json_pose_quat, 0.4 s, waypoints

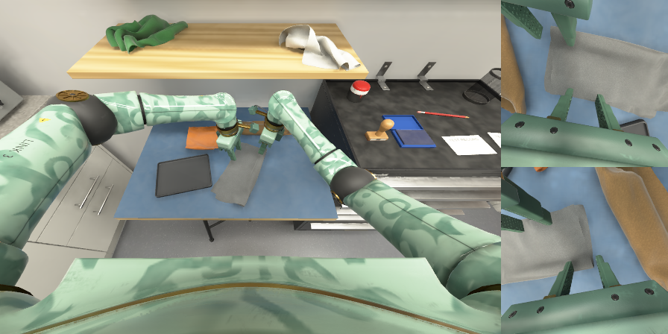R 549 -52 858, 3 20 -98, 94 -34 -4, 42. L 517 56 864, 0 -11 -99, -93 35 -4, 42. Base. Head 0 58. Camera 128 0 1381, 53 0 -85, 0 -100 0
{"right": {"position": [0.549, -0.052, 0.858], "rotation": [0.073, -0.815, -0.570, -0.072], "gripper": 0.042}, "left": {"position": [0.517, 0.056, 0.864], "rotation": [0.030, 0.567, -0.822, 0.044], "gripper": 0.042}, "base": [0.000, 0.000, 0.000], "head": [-0.001, 1.013]}

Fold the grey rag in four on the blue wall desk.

{"right": {"position": [0.549, -0.052, 0.855], "rotation": [0.075, -0.815, -0.570, -0.073]}, "left": {"position": [0.580, 0.030, 0.852], "rotation": [0.035, 0.572, -0.819, 0.016], "gripper": 0.045}}
